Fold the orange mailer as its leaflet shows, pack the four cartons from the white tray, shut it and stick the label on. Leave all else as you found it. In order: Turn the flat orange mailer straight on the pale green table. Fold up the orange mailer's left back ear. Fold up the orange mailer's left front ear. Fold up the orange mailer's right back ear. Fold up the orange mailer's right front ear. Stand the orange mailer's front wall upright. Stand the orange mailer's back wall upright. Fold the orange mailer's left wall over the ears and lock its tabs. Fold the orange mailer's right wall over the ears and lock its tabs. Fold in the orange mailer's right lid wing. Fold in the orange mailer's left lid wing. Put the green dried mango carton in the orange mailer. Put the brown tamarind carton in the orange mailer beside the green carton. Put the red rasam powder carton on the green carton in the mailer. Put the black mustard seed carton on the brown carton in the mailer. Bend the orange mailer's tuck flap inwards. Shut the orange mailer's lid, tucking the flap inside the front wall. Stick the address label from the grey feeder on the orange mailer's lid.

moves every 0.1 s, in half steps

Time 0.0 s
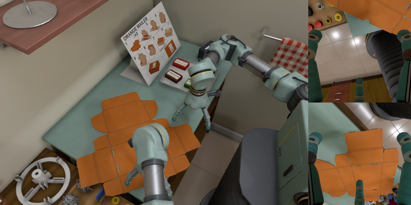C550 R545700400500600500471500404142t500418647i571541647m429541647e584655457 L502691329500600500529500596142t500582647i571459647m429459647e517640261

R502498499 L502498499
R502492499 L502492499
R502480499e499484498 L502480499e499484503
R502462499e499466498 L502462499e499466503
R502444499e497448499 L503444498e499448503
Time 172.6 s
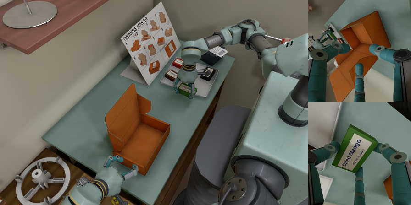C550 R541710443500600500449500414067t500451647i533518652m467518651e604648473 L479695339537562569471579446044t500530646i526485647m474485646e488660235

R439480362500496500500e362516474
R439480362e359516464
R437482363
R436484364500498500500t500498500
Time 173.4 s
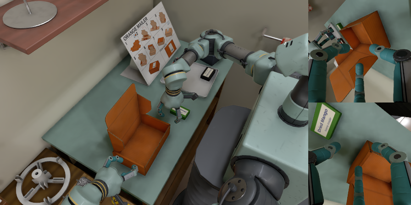C550 R522706405500600501451501413065t500452646i533516652m468516651e565652460 L479695339538561569471579446044t500530646i526485647m474485646e488660235

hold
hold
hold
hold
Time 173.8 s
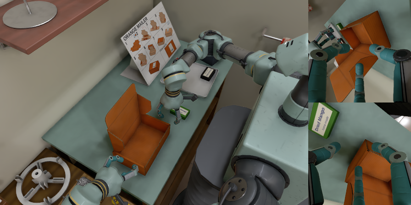C550 R522706405500600500451500413065t500452646i533516652m468516651e564652460 L479695339537562569471579446044t500530646i526485647m474485646e488660235

R520500532
R537506564
R550522589500504500500
R554540596500506500500
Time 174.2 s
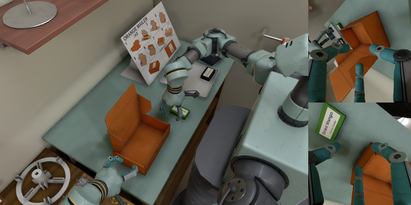C550 R525707411500600500451500413065t500452646i533516652m468516651e572651464 L479695339538561569471579446044t500530646i526485647m474485646e488660235

R552560593500510500500
R547568584500510500500
R534554559
R521532534
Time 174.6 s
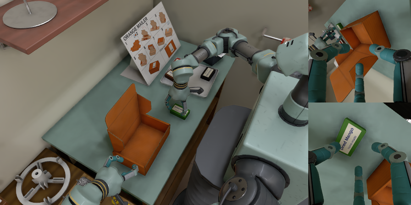C550 R532716424500600500446500416065t500452646i533516652m468516651e587655468 L479695339537562569471579446044t500530646i526485647m474485646e488660235

hold
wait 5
R503498501
hold
hold
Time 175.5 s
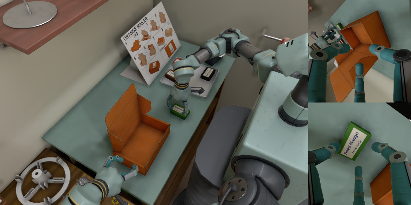C550 R533718426500600500446500416065t500452646i533516652m468516651e589656469 L479695339537561569471579446044t500530646i526485647m474485646e488660235

Rt500491500i501504499m499504499
hold
Rt500492500
Rt500495500i502502499m498502499
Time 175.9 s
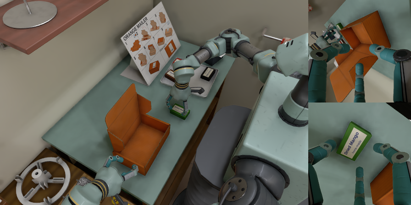C550 R533718426500600500446500416074t500443646i534519651m467519650e589656469 L479695339537561569471579446044t500530646i526485647m474485646e488660235

Ri502502499m497502499
Ri503502499
Rm497501499
Ri503502499m497501499
Rm497501499
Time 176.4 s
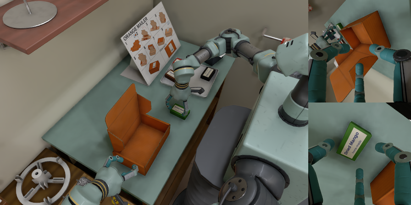C550 R533718426500600500446500416080t500440646i537521650m464521649e589656469 L479695339537561569471579446044t500530646i526485647m474485646e488660235

Ri503502499m497502499
Ri502501499m498501499
Rm499501499
Ri500500499m501500499
hold
R503502501i499499499
R501530502i499499499
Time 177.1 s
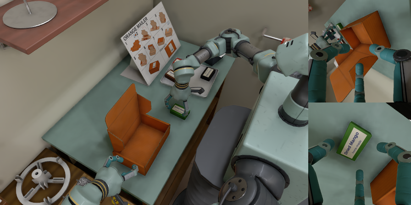C550 R533718426500600500446500416083t500440646i539522648m462522647e589656469 L479695339537561569471579446044t500530646i526485647m474485646e488660235

R502558503i499499499
R502572503
R503566501
R503544501
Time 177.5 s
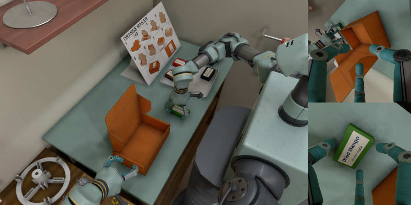C550 R533727427500600500446500416082t500440646i538521647m462522647e590661468 L479695339537561569471579446044t500530646i526485647m474485646e488660235

hold
hold
hold
hold
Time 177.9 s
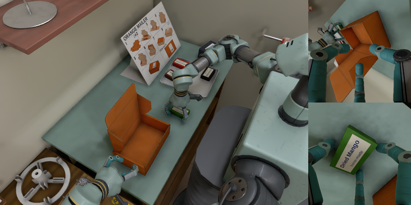C550 R533730427500600500446500416082t500440646i538521647m462522647e590663467 L479695339537561569471579446044t500530646i526485647m474485646e488660235

hold
Rt500511500i497498501m504498501
Ri497499501m503498501
Ri497499501
Rt500504500i497499501m503498501
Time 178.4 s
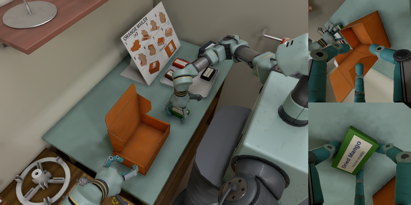C550 R533730427500600500446500416070t500451647i534520648m466520648e590663467 L479695339537561569471579446044t500530646i526485647m474485646e488660235

Ri497498501
Rt500502500
Ri498498501m503498501
Rt500503500i498497501
Rt500504500
Ri498497501m502498501
Rt500504500i498497501m502497501
hold
Rm501496501
hold
R502492499
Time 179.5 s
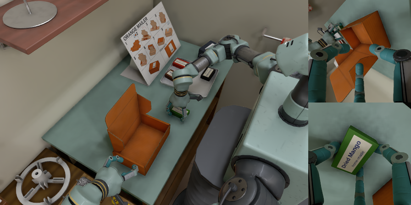C550 R533730427500600500446500416066t500451647i532519651m468519651e590663467 L479695339537561569471579446044t500530646i526485647m474485646e488660235

R501454497
R498412492
R487384471
R476382442500498500500
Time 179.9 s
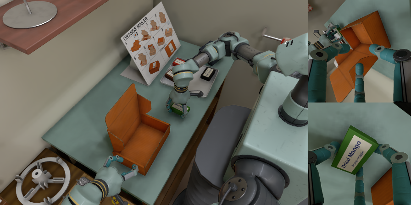C550 R533721426500600500446500416066t500451647i532519651m468518652e588658468 L479695339537562569471579446044t500530646i526485647m474485646e488660235

R462398411500496500500
R449420390
R438446379500494500500
R428466375
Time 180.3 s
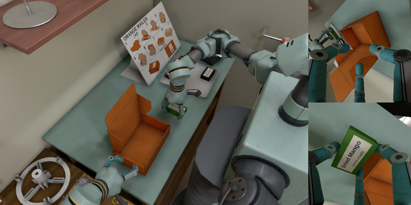C550 R525708411500600500447500415066t500451647i532519651m468518652e572653463 L479695339537562569471579446044t500530646i526485647m474485646e488660235

R420484376500494500500e365498416
R413494380e371498408
R402500389498494501500
R394502396498494501500
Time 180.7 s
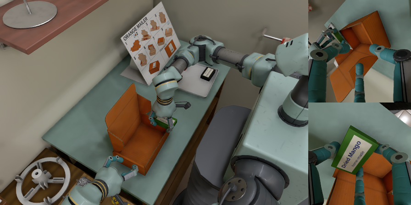C550 R512706393500600500450501414066t500451647i532519651m468518652e552653450 L479695339537561569471579446044t500530646i526485647m474485646e488660235

R388504402
R386508405500496500500
R393524413500496500500
R404546423501496502500
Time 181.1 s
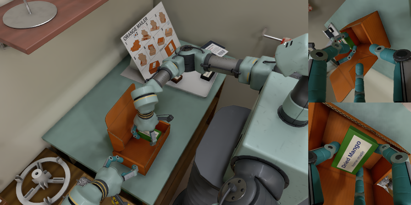C550 R495708378501600500452500412066t500451647i532519651m468518652e537653434 L479695339537561569471579446044t500530646i526485647m474485646e488660235

R433580445499496503500
R462606469
R488608488
R499594498
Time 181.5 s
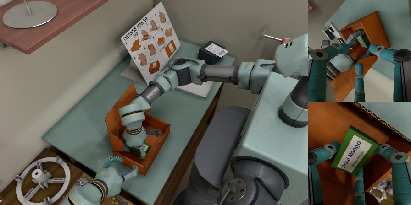C550 R486721371501600500453500412066t500451647i532519651m468518652e533660423 L479695339537561569471579446044t500530646i526485647m474485646e488660235

R503562501
hold
hold
hold
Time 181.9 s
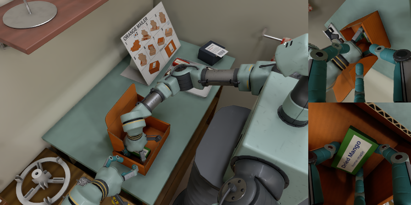C550 R486729371500600500453500412066t500451647i532519651m468518652e535665422 L479695339537561569471579446044t500530646i526485647m474485646e488660235

hold
hold
Rt500491499i505503500m495503500
hold
Rt500491499i506503500m494503500
